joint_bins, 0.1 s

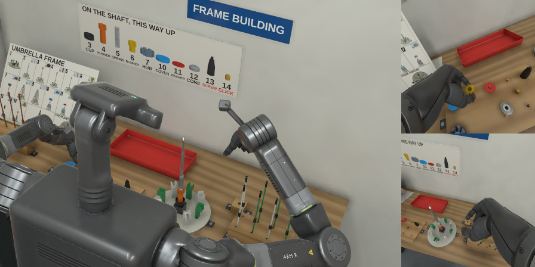R joints 68 37 -41 118 57 -91 76, 489 -91 381, 5 49 -87, 100 -9 0, 11, tips 15 29 125, 16 66 126, 7 44 74, -10 40 66, -21 39 60. L joints 43 58 -46 60 100 -44 -15, 548 460 67, 0 -36 -93, -100 1 0, 10, tips 15 -28 125, 15 -62 126, 7 -44 65, -9 -41 57, -21 -41 52. Torso joints 277. Base. Camera -572 -457 1247, 74 32 -59, 44 -90 6

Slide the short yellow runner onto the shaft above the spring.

128 128 128 128 128 128 128 30 128 128 128 128 128 128 128 128 128 128 128 128 128 128 128 130 134 126 145 119 128 147 0 128 128 128 128 128 128 128 128 128 128 128 128 128 128 128 128 128 128 128
